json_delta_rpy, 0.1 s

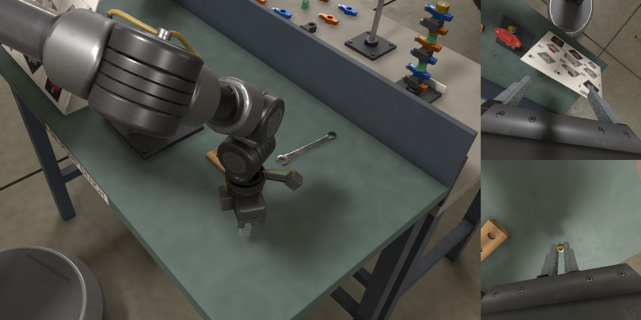R 234 -672 46, 0 0 -100, -71 -70 0, 12. L 457 -8 447, 0 0 -100, 0 100 0, 110. Base. Camera -260 -934 803, 61 34 -72, 50 -86 2

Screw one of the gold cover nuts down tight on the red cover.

{"right": {"position": {"x": 7.6, "y": 14.2, "z": 3.7}, "rotation": {"roll": -0.1, "pitch": -0.1, "yaw": 8.6}, "grip": 0.00}}
